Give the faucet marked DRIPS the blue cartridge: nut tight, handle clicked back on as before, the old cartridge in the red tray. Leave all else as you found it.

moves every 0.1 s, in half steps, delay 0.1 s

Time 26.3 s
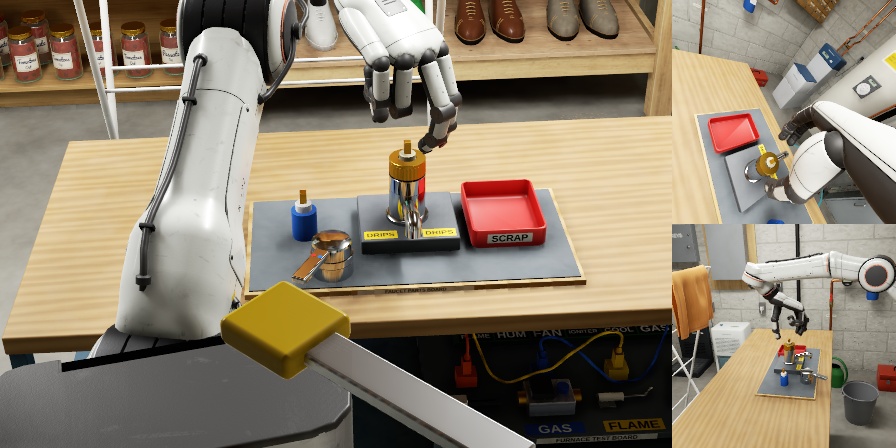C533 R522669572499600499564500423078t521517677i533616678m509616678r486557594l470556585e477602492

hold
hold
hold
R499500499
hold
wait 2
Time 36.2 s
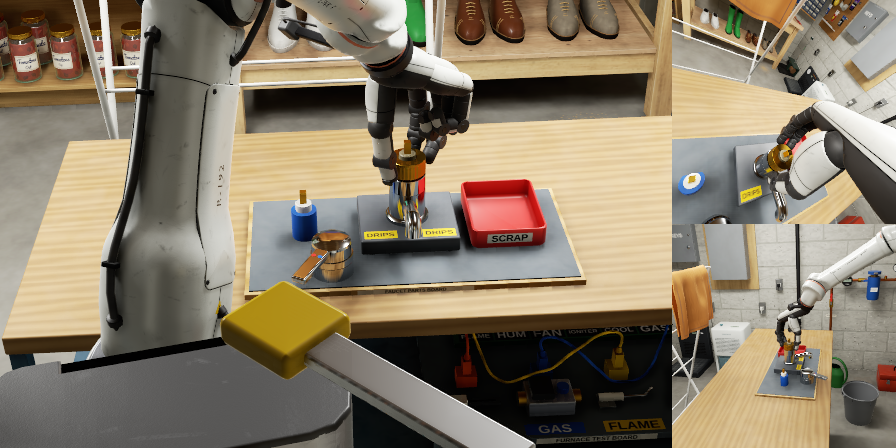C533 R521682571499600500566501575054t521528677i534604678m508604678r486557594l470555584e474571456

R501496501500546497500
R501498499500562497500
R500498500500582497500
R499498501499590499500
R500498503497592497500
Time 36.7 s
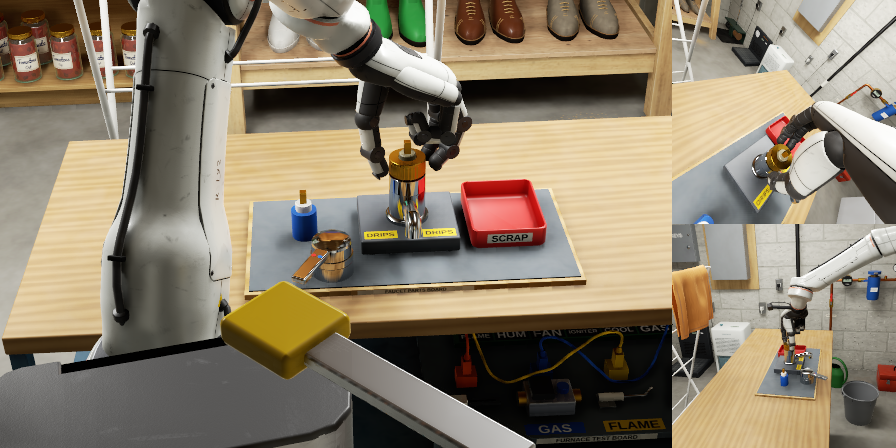C533 R521682571499600501597501524054t521528677i534604678m508604678r486557594l470555584e472577467

R500498500497590497500
R500498500497586497500
R501498499499582499500
R500500500497574500500
R501500499497564500500
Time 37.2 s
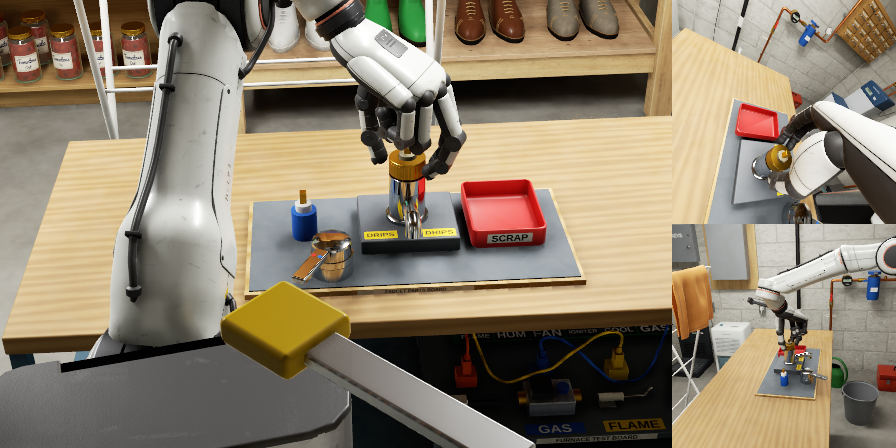C533 R521681571500600500587500451054t521528677i534604678m508604678r486557594l470555584e473591484

R501500499500544500500
R501500499500526500500
R501496499499512499500
hold
R500498497500500500500
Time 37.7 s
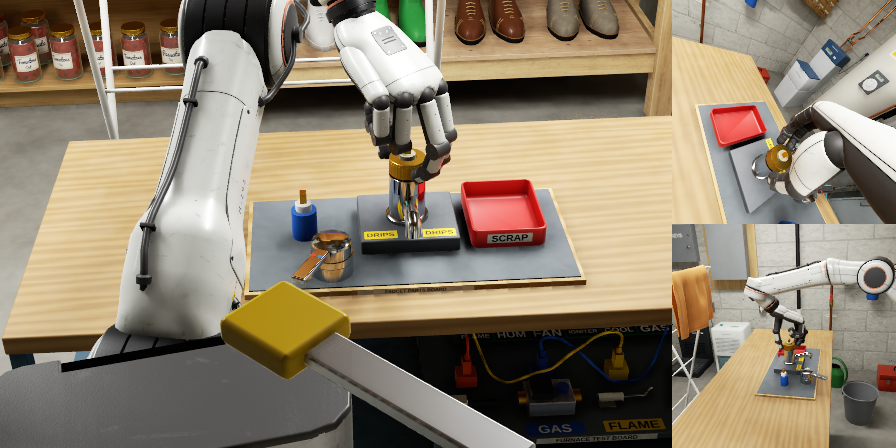C533 R521682572500600499563500423054t521528677i534604678m508604678r486557594l470555584e477604493

hold
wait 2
Rt500501500i500498500m500499500
Rt500506500i500494500m500495500
Ri500494500
Rt500505500i500494500m500495500
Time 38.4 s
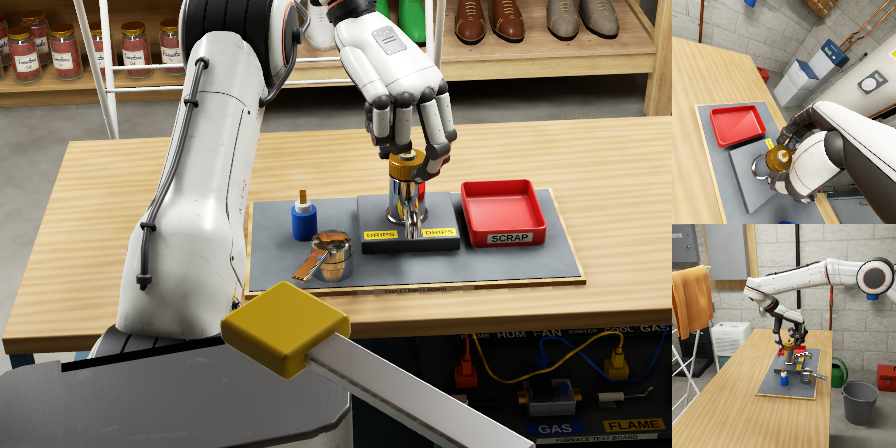C533 R521682571500600499564500423047t521532677i534600678m508601678r486557594l470555584e477604493

R500498497500498500500t500505500i500494500m500495500
R500498497500494500500t500499500i500499500m500495500
R499498499500488500500t500502499i500497499m500499499
R499498499500472500500t501517496i499490497m500494497r500500497l500500499
R499498499500452500500t502532491i498483495m500487495r500500496l500500496
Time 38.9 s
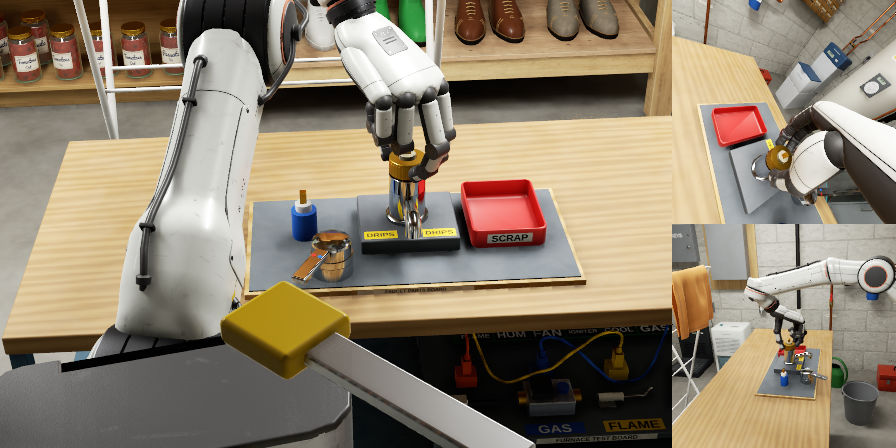C533 R522682571500600499569500428042t522533677i534597678m508597678r486557594l470555584e476600491

R500496497503434500500t504541487i497479494m500482493r500500496l501501496
R500496497503424500500t504542486i497478494m500481493r500500496l501501496
R500496497501418499500r500500496l501501496
R500496497501414499500r500500496
R500496497501410501500r500501496l500501497
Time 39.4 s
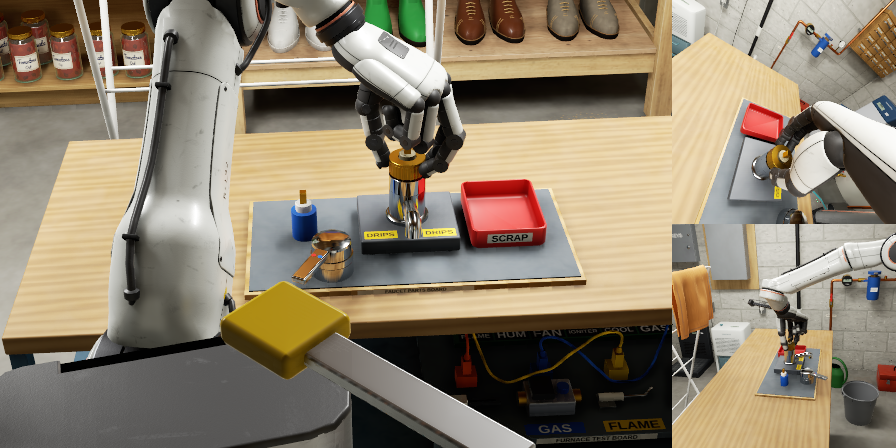C533 R522682571500600499598500479038t521536676i534595678m509595677r486557588l470557579e472585477

R500496497501410501500r500501496l500501497
R498496496503414500500
R498496496503426500500t505542485r499501496l500501497
R498498496501434501500
R499498499503444503500
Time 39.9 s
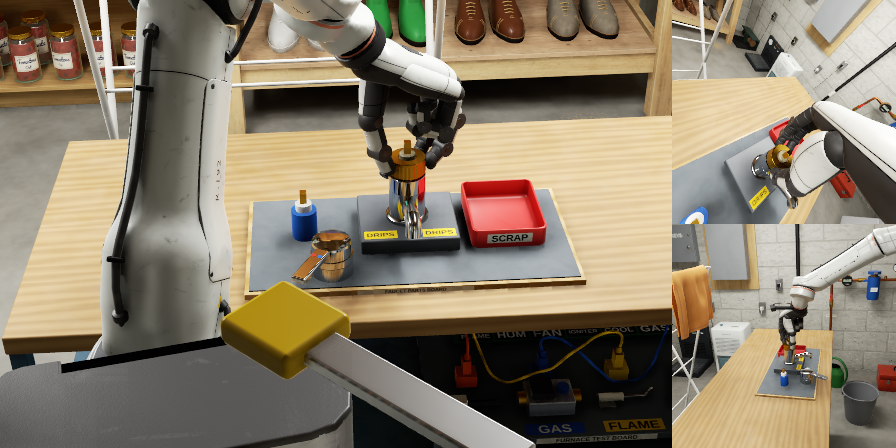C533 R522682571501600499579500561038t521536676i535596678m509596677r486558582l469558574e474572457

R499498499503454503500t506541486i496478493r500502499l500501499
R500498497501462501500
R499498499501468501500
R497498497500468503500r499502499
R497498497500468503500
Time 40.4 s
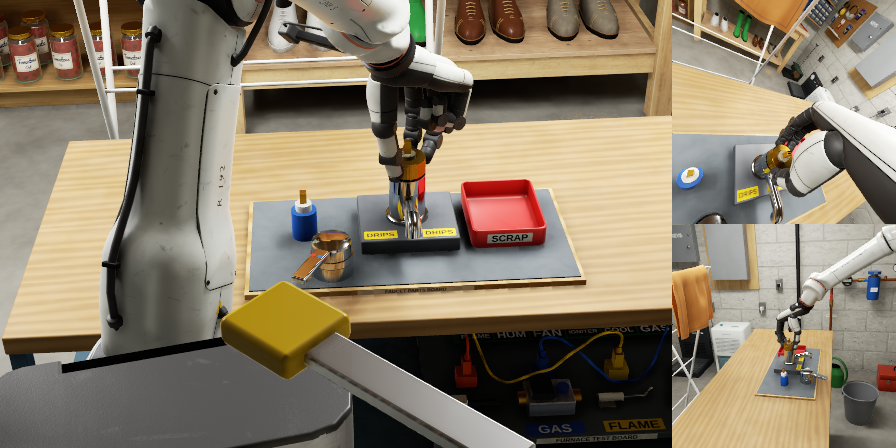C533 R522682571501600500549500587038t521536676i534596678m509596677r486560580l469559572e476571454

R497498497501468501500
R497498497501466501500
R497498497499466501500
R499498499499466501500
R497498497500466503500
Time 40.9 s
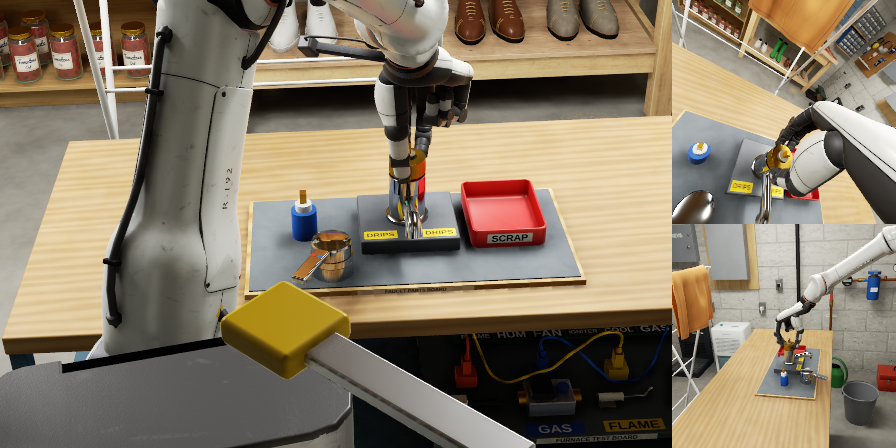C533 R522682571501600500520500598038t521536676i534596678m509596677r485561579l469560572e480572454

R497498497500466503500
R497498497501460501500
R497496497501448501500
R496496499500440503500
R497496500499436501500
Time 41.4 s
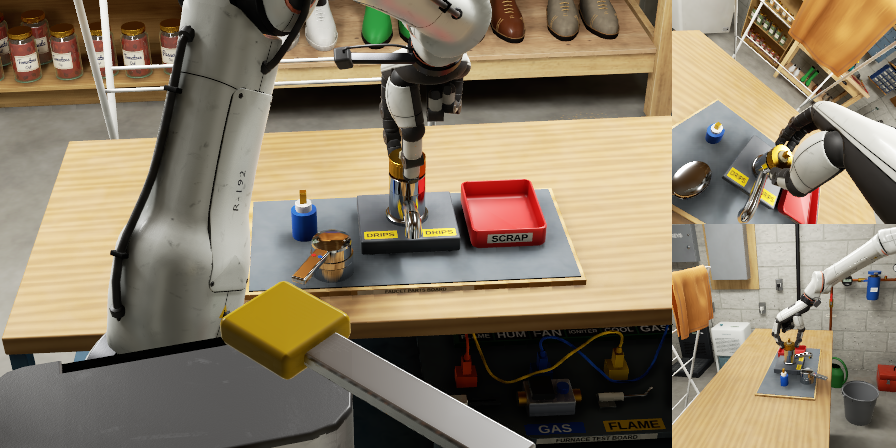C533 R522682571501600501485500599038t521536676i534596678m509596677r485561579l469560572e485574457

R497496497499426501500
R497496497500416503500
R499496499500414503500
R499496499499416501500
R496496499499420501500
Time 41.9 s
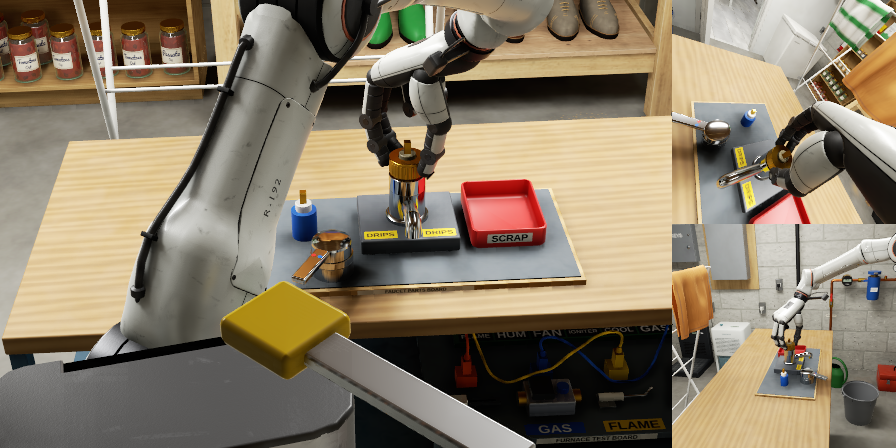C533 R522682571501600502418500557038t522536677i534596678m509595677r485561579l469560572e498591474

R497496497499428501500
R497494497496444502500
R496492499496460502500
R496492499497476500500
R497490497497486500500
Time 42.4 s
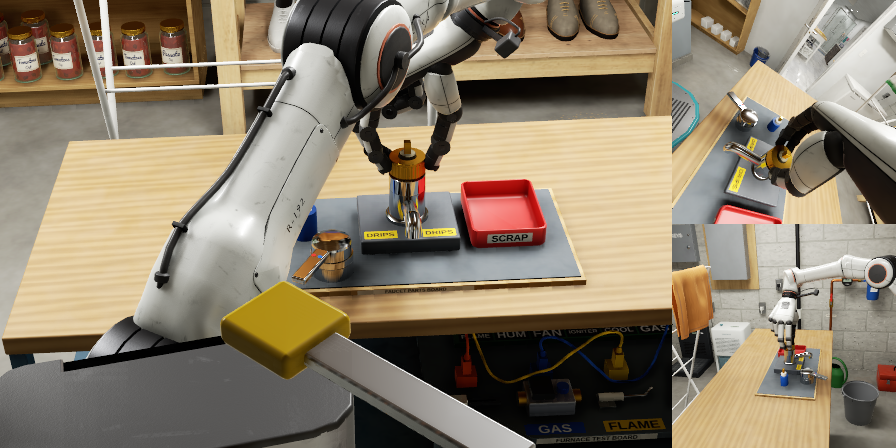C533 R522682572500600501400500509038t523536677i534596678m509595677r485561579l469560572e502605485

hold
R497490497500498500500
hold
hold
R497492497t502528492i498486496m499489496
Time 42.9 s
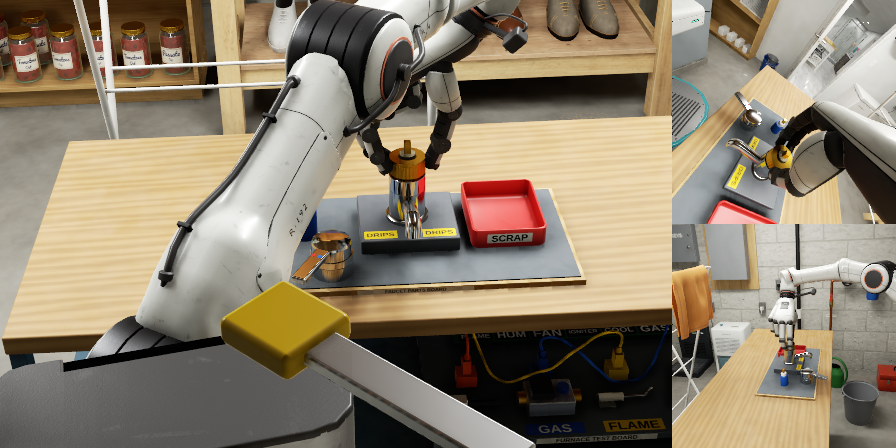C533 R522682572500600501400500502038t523535677i534596678m509595677r485561579l469560572e503609487

R497496497499502499500t500507499i500497499m500497499
R497496497499504499500t500499500i500501500m500501500
R499496499500510500500t500499500i500501500m501501500
R500496497500526500500t501499500i500502500m500502500
R500498497500544500500t500499500i500503500m500503500
R498498496501562499500t500495499i500507500m500507500r500499502l500499502
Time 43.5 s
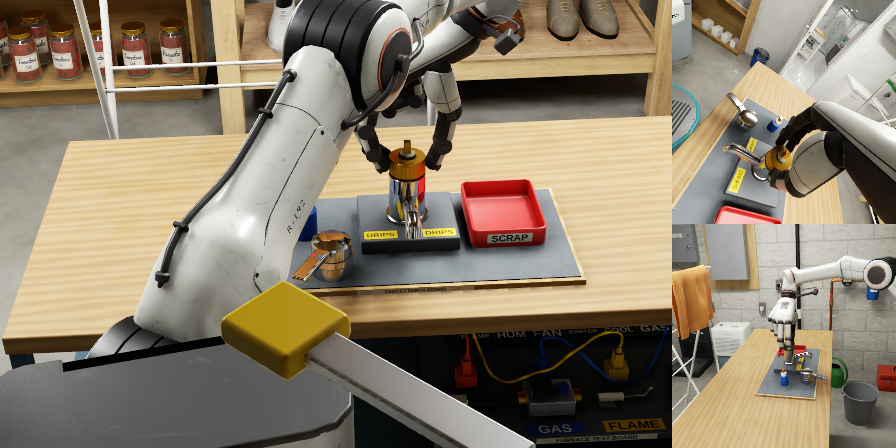C533 R522681572500600500402500521045t522531677i534598678m509598678r485561579l469560572e502602483

R498498496501576499500t500495499r500499505l501496504
R498496496501582499500t500497500r500498505l500498506
R501496496503584497500t499500500r500498509l502497506
R501496496503586497500m500501500r500499506l501499508
R500496494503582497500r500501505
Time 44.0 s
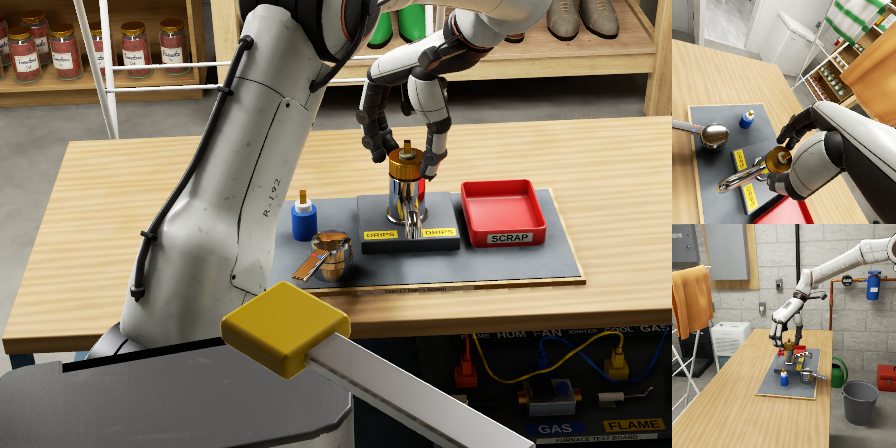C533 R521681572499600499444501583055t521528676i534604678m509604678r486558589l470555581e493582466

R500498494503576497500t500501500r500500503l501500503
R498498496504566496500l501500501
R497498497501554496500r500499502
R500496497501544496500r500499502l500500501
R500498497501542496500
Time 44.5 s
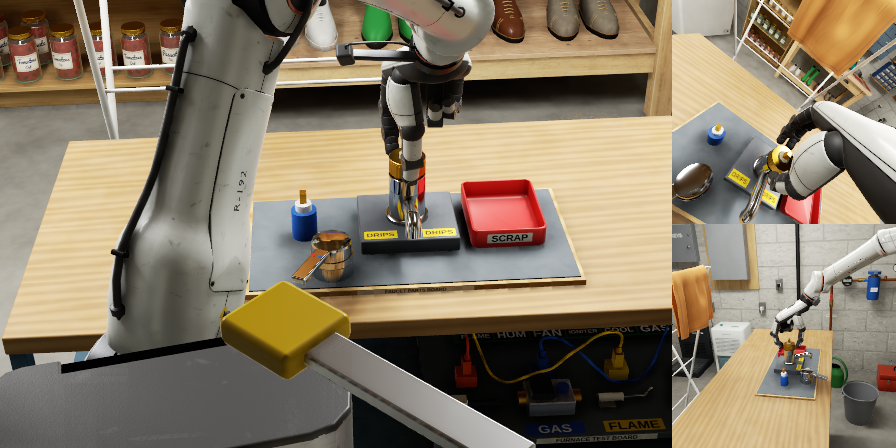C533 R521681572499600500499500600054t521528676i534604678m509604678r486558593l470555584e483573456

R500498497500542497500
R499498499500538497500
R500496500500534497500
R499496499500532497500
R500498497500534497500
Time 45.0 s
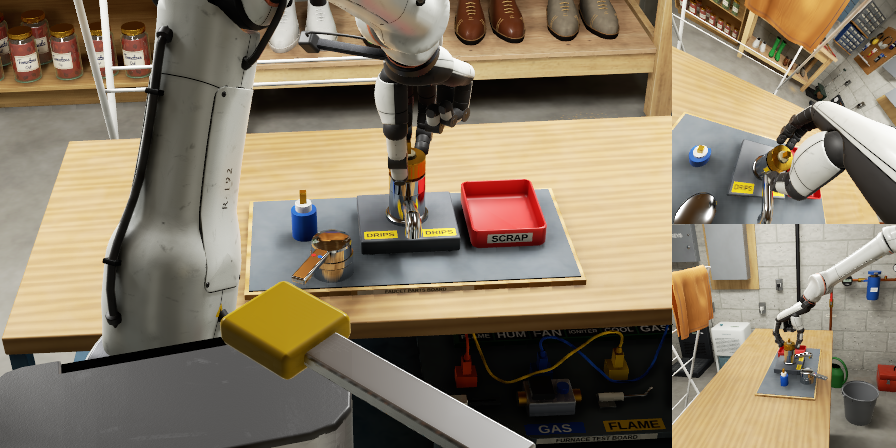C533 R522681571499600500531500595054t521528676i534604678m509604678r486557594l469555585e479571454

R499496499500534497500
R499496499500532497500
R499496499500534497500
R500498500500540497500
R500498500499544499500
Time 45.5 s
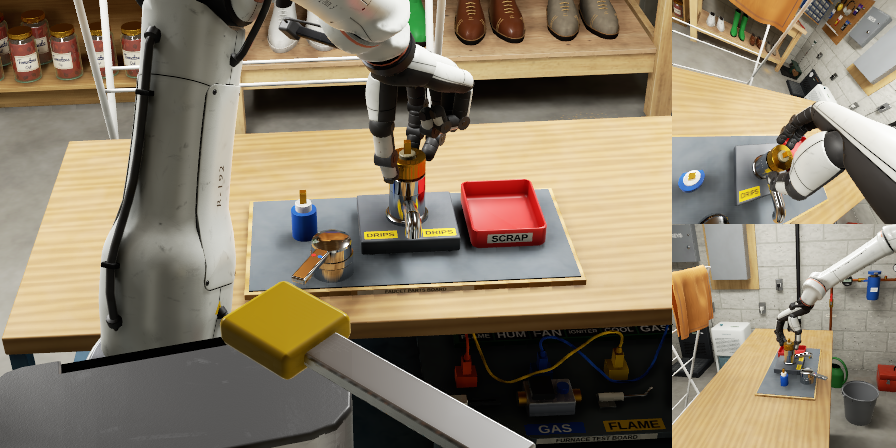C533 R521681571499600500563500578054t521529676i534604678m509604678r486557594l469555585e475571454

R500498500499544499500
R501496499498546496500
R500498497498562496500
R500498500499580499500
R499498501499590499500
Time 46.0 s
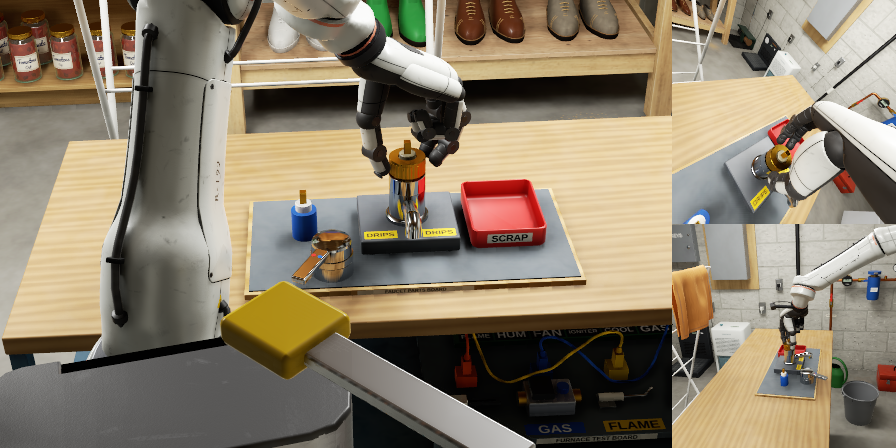C533 R522681571499600500595501533054t521529676i534604678m509604678r486557594l469555585e472574463

R499498501497592497500
R500500500497590497500
R499502499497586500500
R499500499497584500500
R499500499497574500500
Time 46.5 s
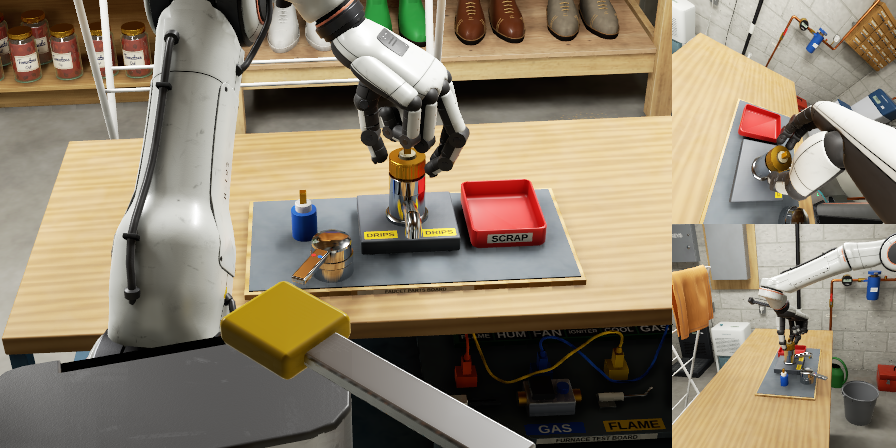C533 R522681571500600500591500458054t521529676i534604678m509604678r486557594l469555585e473587480

R499502499497562500500
R501502499499546501500
R501500499499528501500
hold
R499500499500502500500
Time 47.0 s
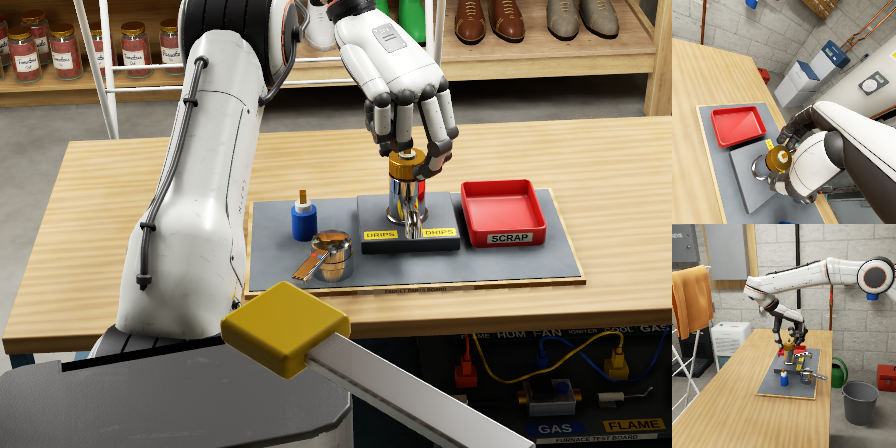C533 R522681572500600499563500423054t521529676i534604678m509604678r486557594l469555585e477604493

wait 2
R500498497t500503500i500496500m500497500
Rt500504500i500494500m500495500
Rt500504500i500494500m500495500
R500498497500498500500t500504500i500494500m500495500
R500498497500494500500t500503500i500494500m500495500
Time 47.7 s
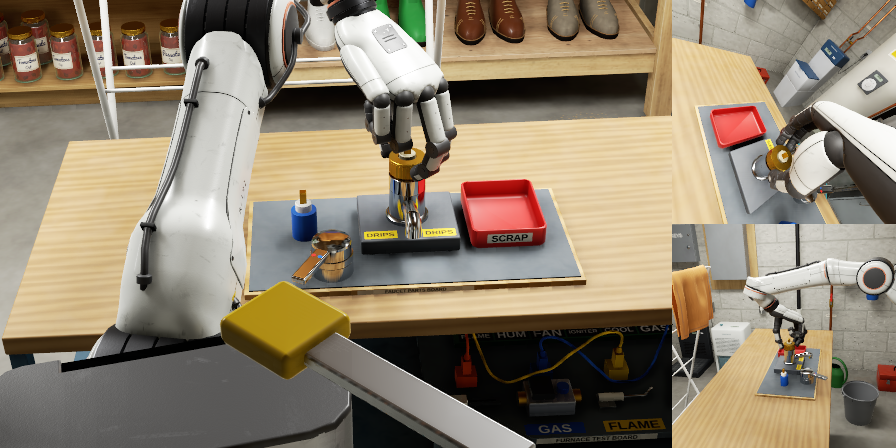C533 R522681572500600500564500423045t522532676i534598678m509599678r486557594l469555585e477603493

R500496497500488500500t500504500i500499500m500495500
R499496499500472500500t500507499i499495499m500497499r500500499l501500499
R499498499500452500500t501523494i498488496m500491496r500500496l501501497
R497496497500436500500t503537488i497481494m499484493l501501496
R498496496503424500500t503540486i497479493m499482492r500500496l501501496
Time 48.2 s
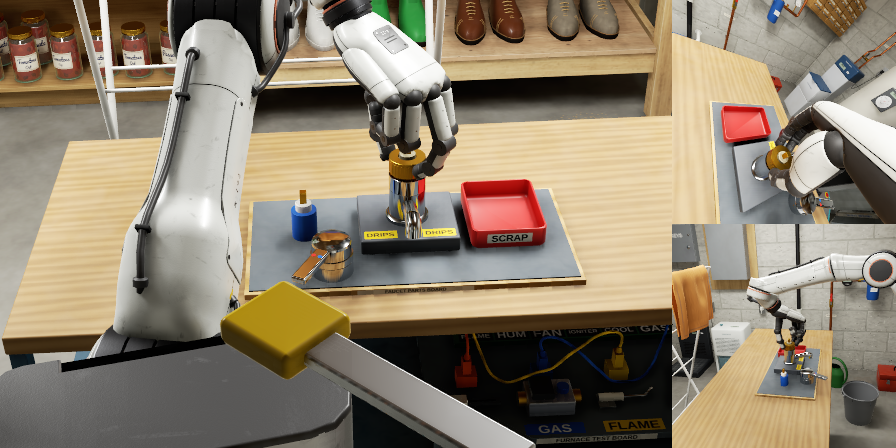C533 R522681572500600499579500439040t522535676i534596678m509596678r486557592l470555584e475597489

R500496497503416500500t503540486i497478494m499481493r500500496l501501496
R500496497503414500500r500500496
R500496497503410500500r500501496l500501497
R500496497501408501500r500501496l500501497
R498496496501414501500
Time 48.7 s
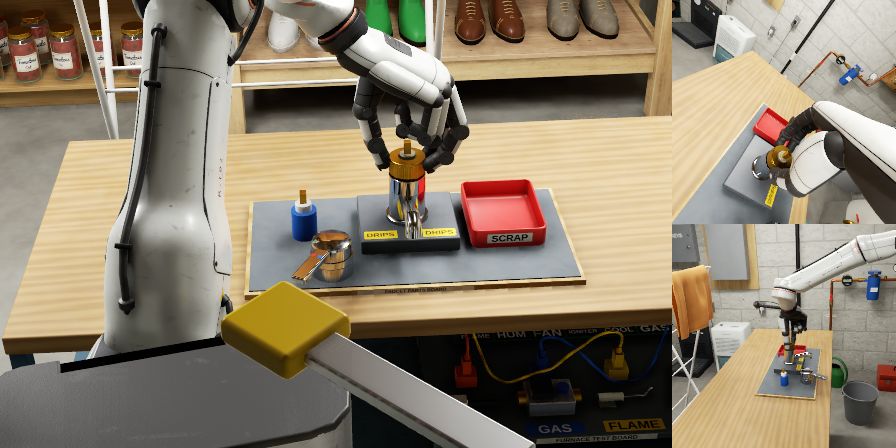C533 R522681572500600499599500512038t522536676i534595678m508596677r486558586l470557578e472578469

R500496497503426500500t503540486r500501496l500501497
R500496497503436500500
R500498497501442501500i497478493r499501497l500501497
R500498497500454503500
R501498496500462503500r499502498l500501499
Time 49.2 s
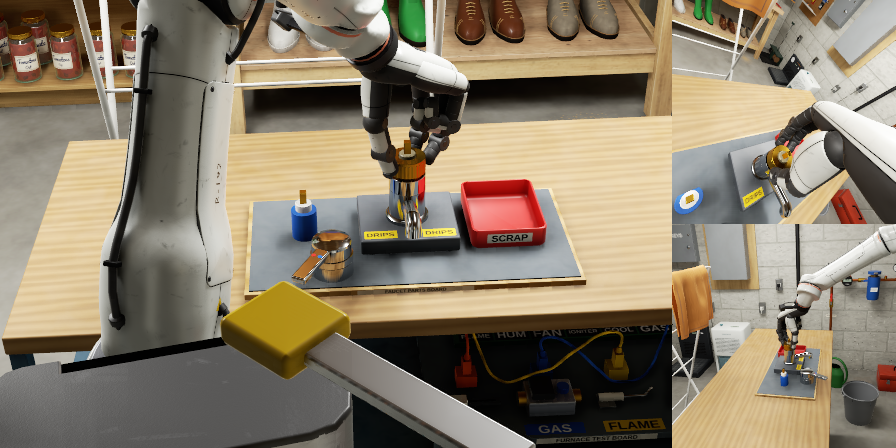C533 R521681572501600499565500576038t521536676i534595678m508596677r486559580l469559573e475571455

R500498497501466501500
R500498497501468501500
R500498497500468503500
R500498497500468503500
R500498497500466503500
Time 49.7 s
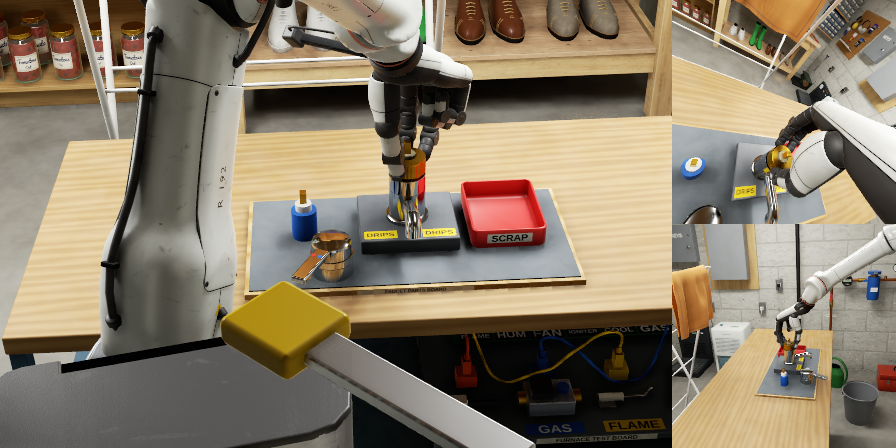C533 R521681571501600500538500593038t521536676i534595678m508596677r485560579l469560572e477571453

R500496497500466503500
R500496497500466503500
R499498499500466503500
R499496499500466503500
R499496499499462501500
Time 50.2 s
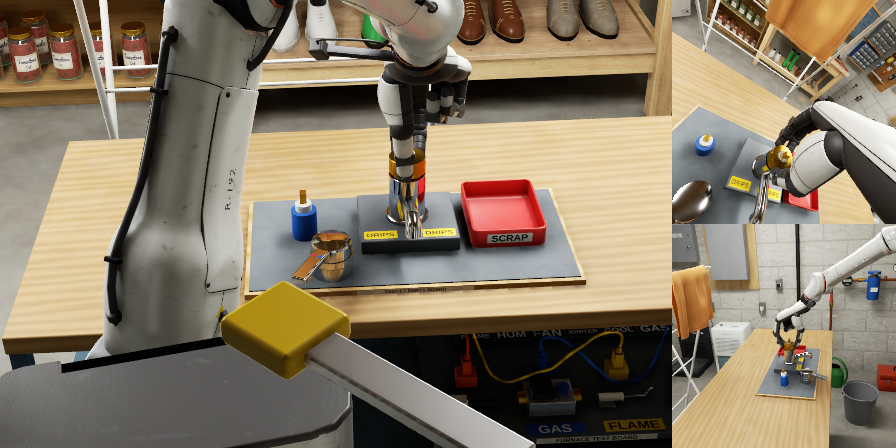C533 R522681571501600500509500600038t521536676i534595678m508596677r485560579l469560572e481572455

R500496500499450501500
R500496500500440503500
R499496499500436503500
R499496499500424500500
R500496500499416501500
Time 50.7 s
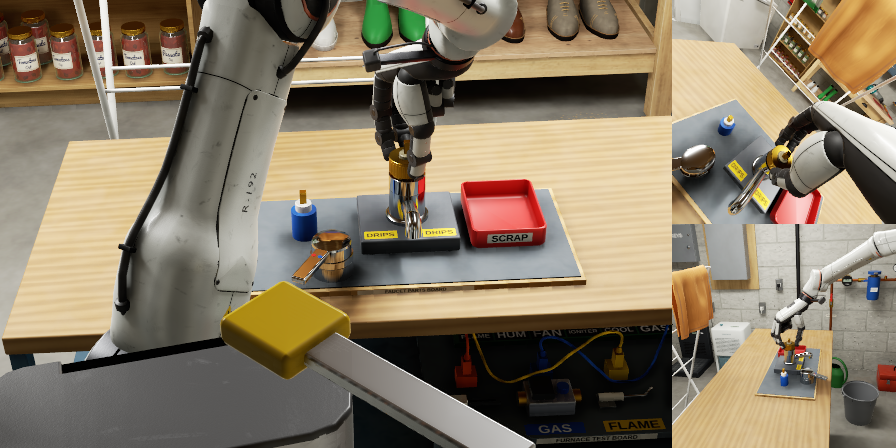C533 R522681571501600501462500592038t521536676i534595678m508595677r485560579l469560572e488577461

R500496500497412503500
R500496500497414503500
R500496500499420501500
R499496501499426501500
R497494500497444500500
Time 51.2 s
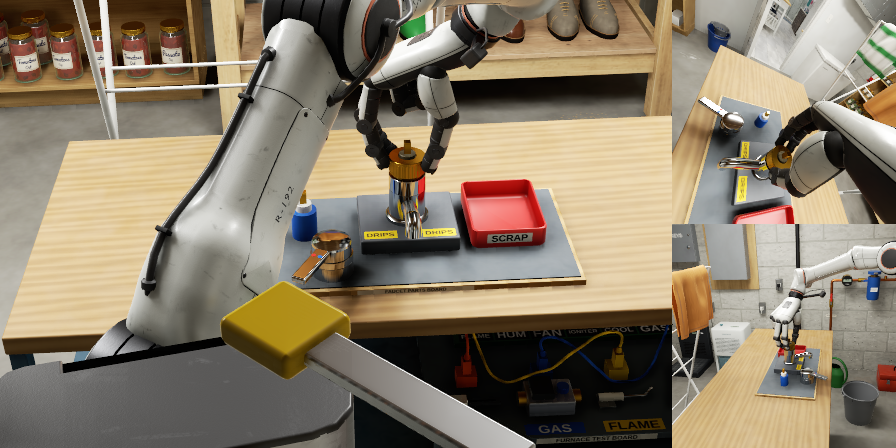C533 R522681571500600502405500531038t522536676i534595678m508595677r485560579l469560572e501599481

R497492500497460500500
R497490500497476500500
R497490500497486500500
R497488500
hold
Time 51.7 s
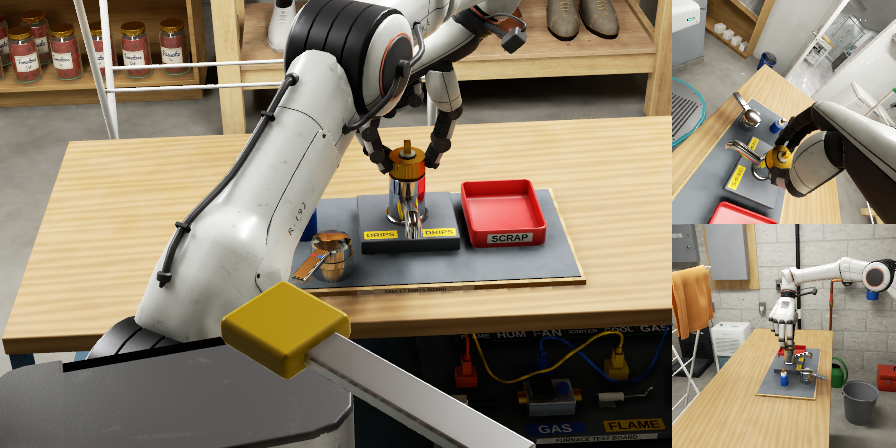C533 R522681571500600501400500503038t523536676i534595678m508595677r485560579l469560572e503608487

hold
R499492499t500527492i497485496m500488496
R499494499t500507499i499497499m500497499
R499494499500504500500t500499500i500501500m500501500
R499496499499510499500t500499500i500501500m500501500
R499496499499526499500t500499500i500502500m500502500
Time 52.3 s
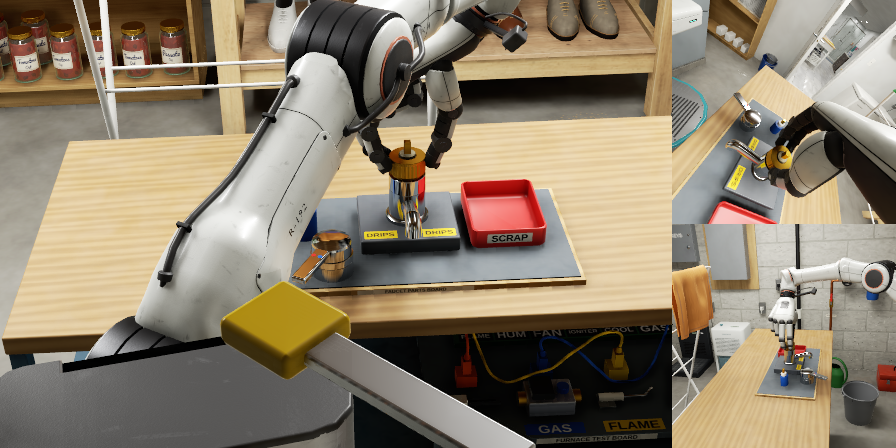C533 R522681571499600501400499504041t523534677i534596678m508596678r485560579l469560572e503608486

R498496496500544500500t500499500i500502500m500502500
R500496494500562500500t500495500i500507500m500507500r500499502l500499502
R498498496501574499500t499495500r501495505l501497507
R497498497503582497500m501504500r500498509l501498505
R497496494503588497500t499500500i499501500r500499505l501498507
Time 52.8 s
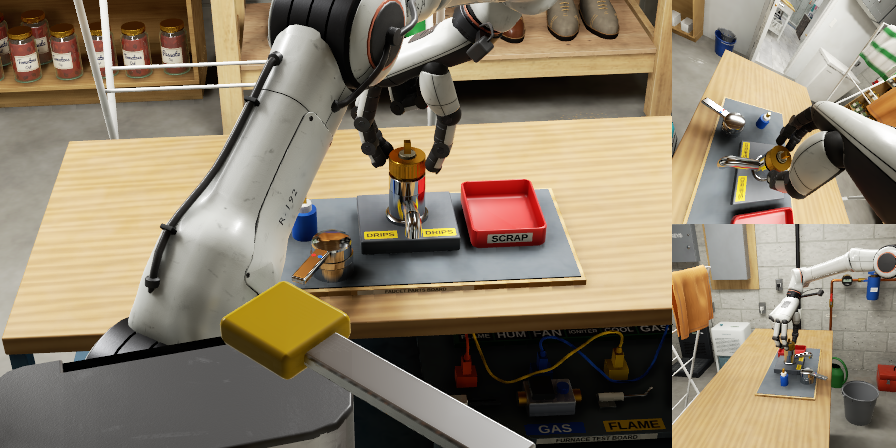C533 R522681572500600499415500553054t522528677i534604678m508603678r486557583l469557577e497589473

R498496493501588499500m501501500r500500503l501499506
R500498494503580497500r500500503l501498504
R498498496503576497500r500500503l501500502
R498496496503566497500r500500503l501500502
R498496496503552497500r500500503
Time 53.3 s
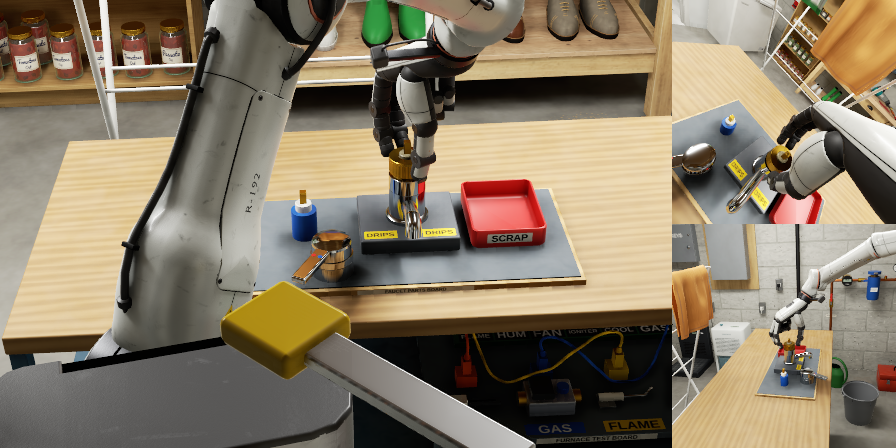C533 R522681572499600499477500597054t522528677i533604678m509604678r486557590l470556583e486575458

R498498496500544497500r500500503
R497500497500542497500
R499500499500542497500
R497498497500540497500r500500501
R499498499500536497500
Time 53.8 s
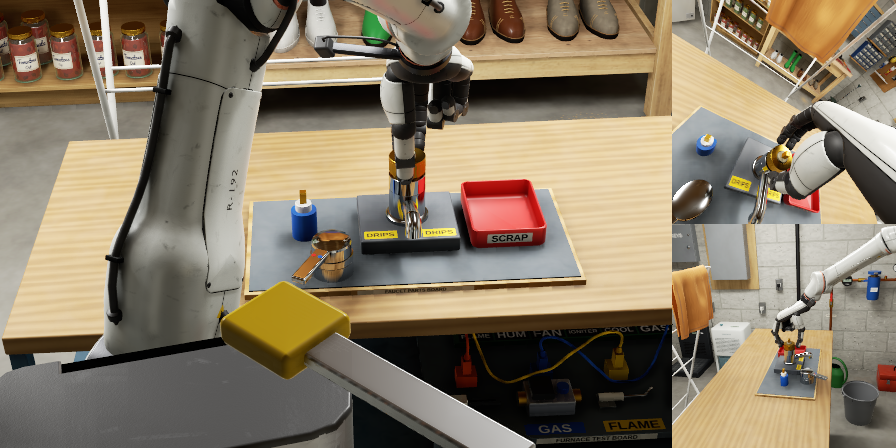C533 R522681571499600500519500598054t522528677i533604678m509604678r486557593l470556585e479571454

R499498499500534497500
R499500499500532497500
R499498499500532497500
R499498499499534499500
R499498499499536499500
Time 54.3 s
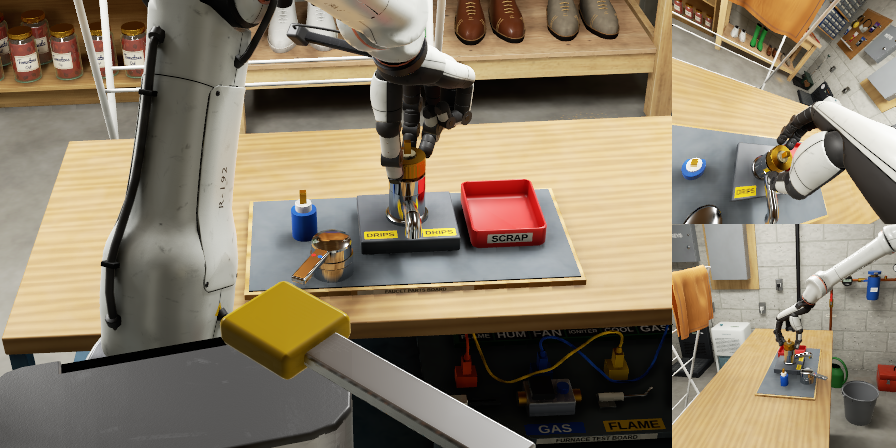C533 R522681571499600500549500587054t522528677i533604678m509604678r486557594l470556585e476571454

R499498499500540497500
R500498497498544496500
R500498500497546497500
R500498500499550499500
R501498499500566497500
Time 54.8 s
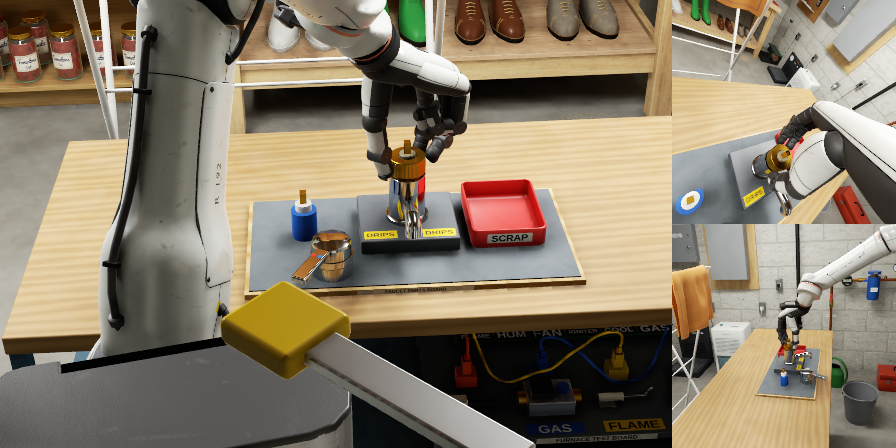C533 R521681571499600500576501564054t522528677i533604678m509604678r486557594l470556585e474571456

R500498500500584497500
R500498500497592497500
R500500500497590497500
R500500500497590497500
R499500499496586499500
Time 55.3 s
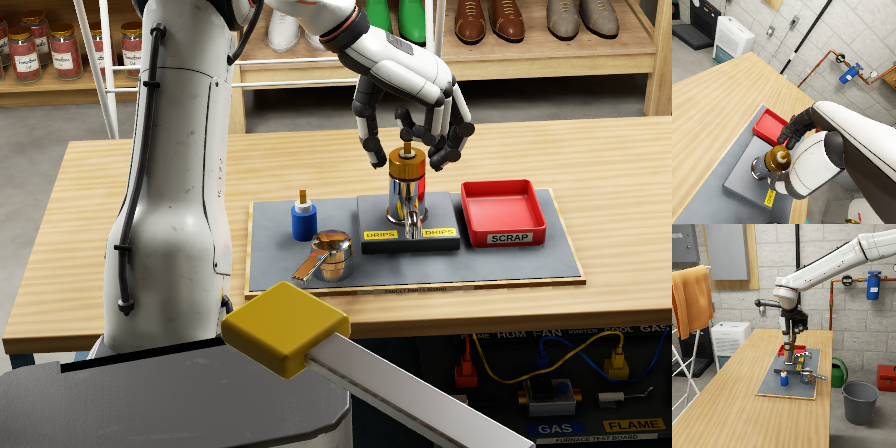C533 R522680571500600501600500494054t522528677i533604678m509605678r486557594l470556585e472580472

R500500497497580500500
R500500497497574500500
R501500499497562500500
R500502500500542500500
R500502497500524500500
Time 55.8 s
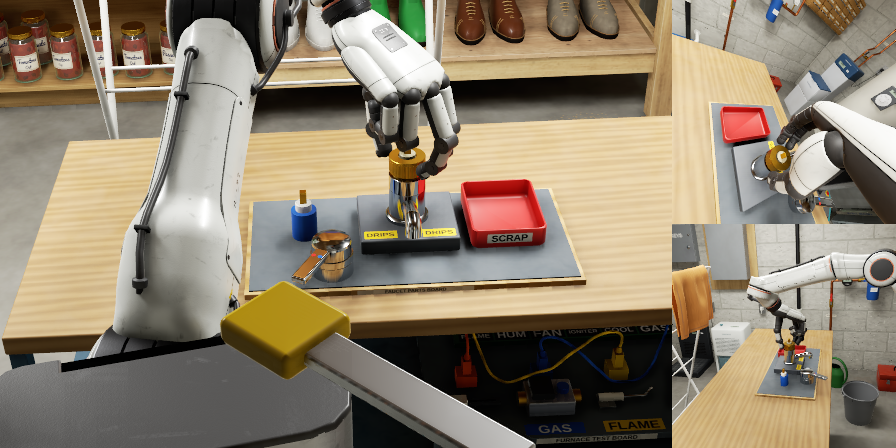C533 R522680572500600500569500427054t522528677i533604678m509604678r486557594l470556585e476601492

hold
hold
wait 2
Rt500502500i500497500m500499500
Rt500506500i500494500m500495500
Ri500494500
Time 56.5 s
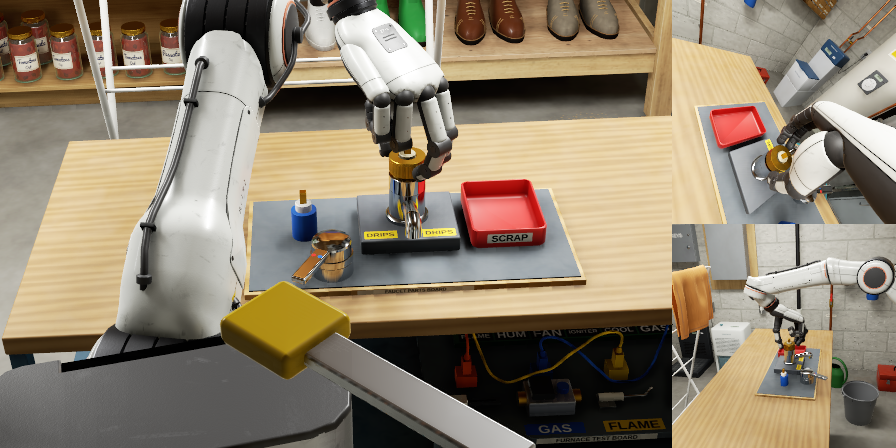C533 R522681571500600500564500423052t522530677i533603678m509604678r486557594l470556585e477603493

R499498499500498500500t499505500i500494500m500495500
R499498499500494500500t499500500i500494500m500495500
R500498497500488500500i500499500m500495500
R500496497500472500500t500507498i500495498m500498499
R499496499500452500500t502525494i499488497m500492497r500501497l500500497
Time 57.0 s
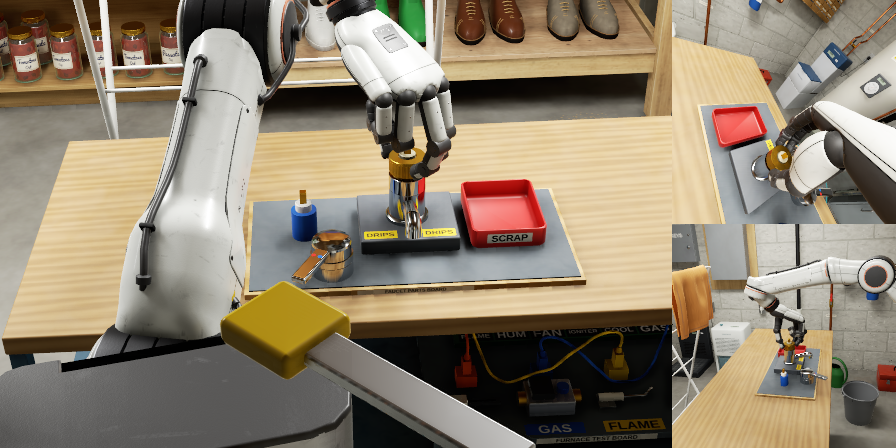C533 R522681571500600499567500426043t521532677i534597679m509597678r486557594l470556585e477602492

R499496499501434499500t503538489i498482495m499486494r500500496l501500496
R500496497503424500500t504543486i497479494m499482493r500500496
R498496496503418500500r500500496l501501496
R501496496501414499500t504542485i497478493m500481493r500500496
R501496496500410500500r500500496l501501497
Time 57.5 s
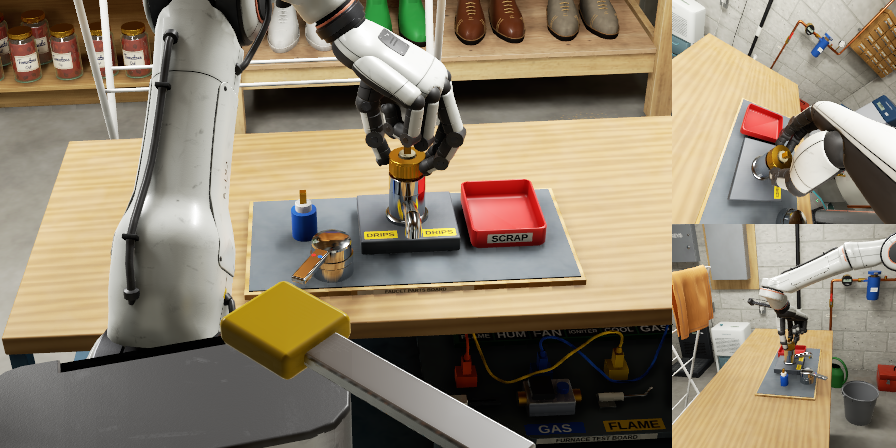C533 R521681572500600499598500478038t521536677i534596678m509596677r486557589l470556580e472584477

R501496496501406501500r500501496l500501497
R500496497503414500500
R500496497503426500500t505542485r499501496l500501497
R500496497503434500500
R500498497501442501500r499501497l500501497
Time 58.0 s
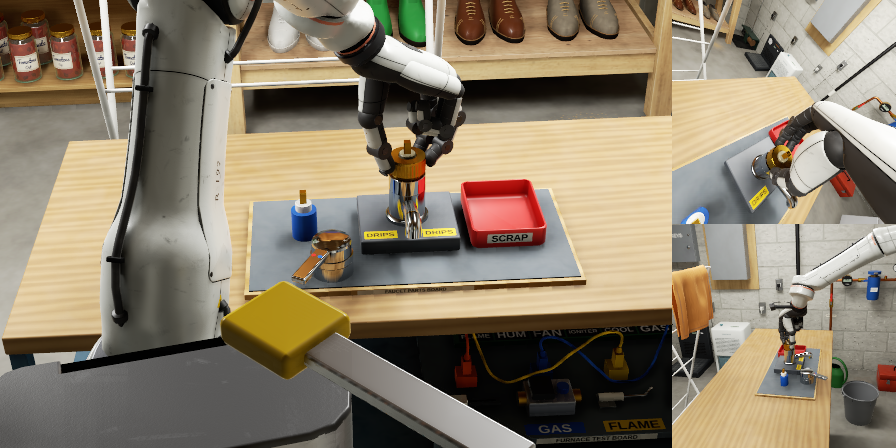C533 R521681572501600498580501560038t521536677i535595678m509596677r486558583l470558575e474572457

R500496497501452501500
R500496497503462503500m499481493r500502498l500501498
R500498497503466503500
R500498497501466501500
R500498497501468501500r499502499
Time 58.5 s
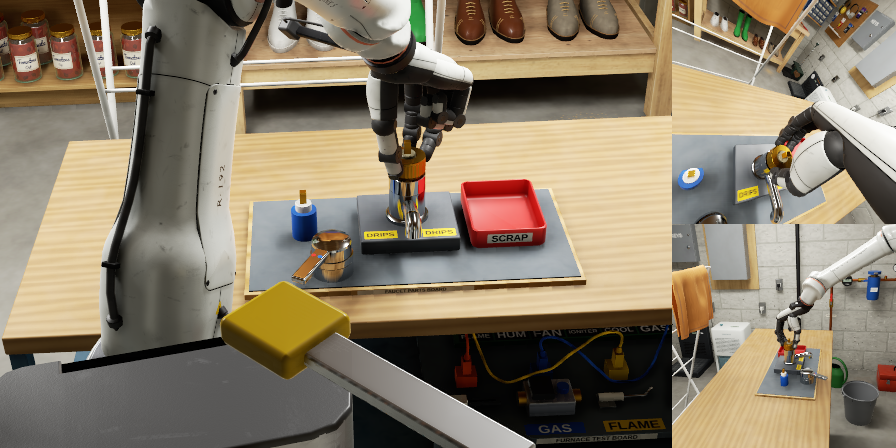C533 R521681571500600499551500586038t521536677i535596678m509596677r486560580l469559572e476571454

R500498497501468501500
R500498497500466500500
R499496499500466500500
R499496499501466501500
R499496499500466503500
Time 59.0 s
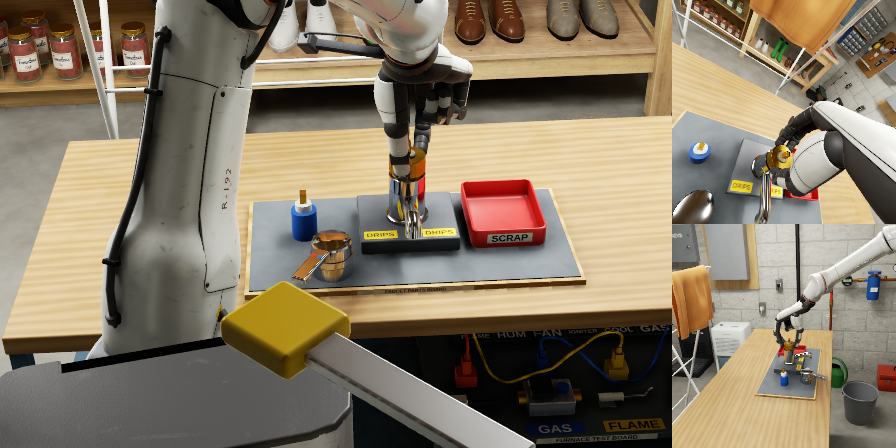C533 R522681571501600500519500598038t521536677i535595678m509596677r485561579l469559572e480571454

R499496499500464503500
R499496499501458501500
R499496499501450501500
R499496499501442501500
R499496499501434501500
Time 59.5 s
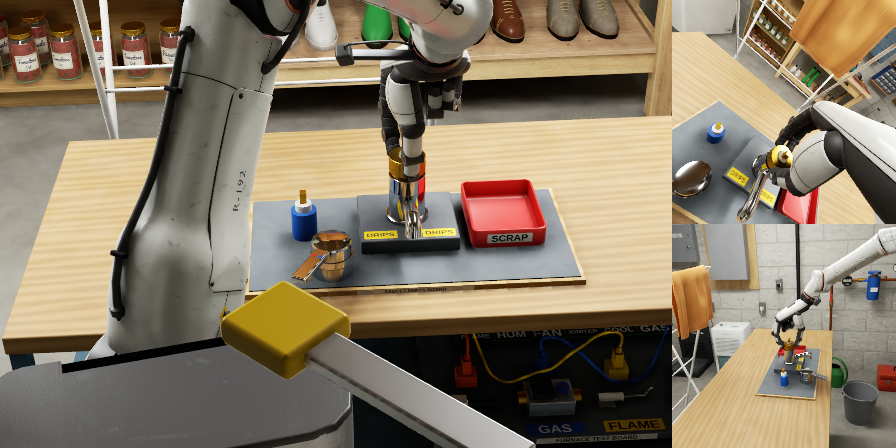C533 R522681571501600500478500598038t521536677i535595678m509596677r485561579l469559572e486575459

R499496499500424503500
R500496500499416501500
R500496500499414501500
R499496499499414501500
R499496499499420501500
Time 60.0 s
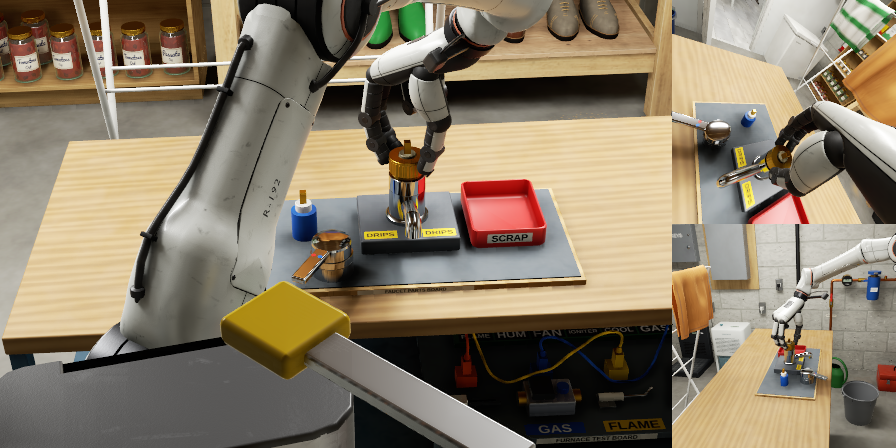C533 R522681571501600501418500557038t522536677i535595678m509596677r485561579l469559572e498591474

R497496500497428503500
R497494500497446503500
R497492500497462500500
R496490499497476500500
R497490497497486500500
